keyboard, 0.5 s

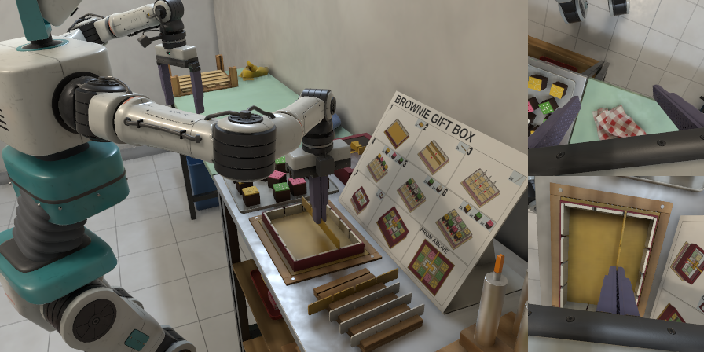R 80 569 874, 0 100 0, 95 0 31, 1. L -259 424 1274, 0 100 0, -72 0 69, 128. Base. Camera 620, -4 47 88, 100 8 0

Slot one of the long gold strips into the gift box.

R> f21 x1
